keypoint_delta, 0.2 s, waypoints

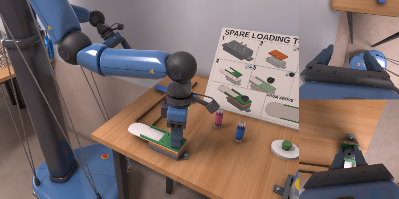R 72 461 524, 0 100 0, -22 0 -98, 33. L -130 453 1113, 55 82 -16, -51 18 -84, 94. Base. Camera 1367, -1 53 85, 100 1 0

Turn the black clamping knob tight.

R499499500503501512498501488 L500500500 B500500500
